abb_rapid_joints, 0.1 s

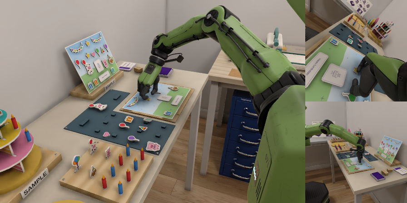R joints -52 119 57 67 59, 464 -534 6, 8 -8 -99, 38 92 -4, 13, tips 17 27 106, 17 66 107, 6 43 74, -10 40 66. Torso joints 510. Base. Camera 230 346 522, 21 -84 -51, -97 -24 -1
MoveAbsJ [-51.9,119.0,57.5,67.1,59.4], vmax, fine, tool0;
g_MoveTo 12.8;
Set_thumb [17.2,27.0,106.4];
Set_index [17.4,66.2,107.2];
Set_middle [6.4,43.4,74.0];
Set_ring [-9.7,40.4,65.6];
Set_torso [510.1];
Set_base [0.0,0.0,0.0];

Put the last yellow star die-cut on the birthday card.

MoveAbsJ [-51.7,119.1,57.3,67.5,59.6], vmax, fine, tool0;
g_MoveTo 13.1;
Set_thumb [17.2,26.6,106.2];
Set_index [16.8,66.9,108.2];
Set_middle [6.3,43.5,74.2];
Set_ring [-9.8,40.6,65.2];
